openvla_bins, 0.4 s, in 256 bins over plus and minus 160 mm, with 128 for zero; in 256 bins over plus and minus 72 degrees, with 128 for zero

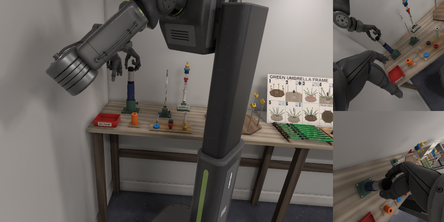R -203 -245 1254, -25 92 29, 87 8 49, 38, tips 12 14 105, 20 65 105, 6 65 106, -8 34 55, -18 33 50. L -214 -149 939, -6 92 39, -6 39 -92, 81, tips 13 11 103, 20 -89 104, 5 -90 105, -8 -34 55, -18 -33 50. Base. Camera 545, 6 -92 -39

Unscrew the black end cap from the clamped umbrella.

128 128 128 128 126 128 101 128 131 128 128 124 128 128 124 128 128 128 128 128 128 128 128 128 128 128 128 128 255 128 128 128 128 128 128 128 128 128 128 128 128 128 128 128 128 128 128
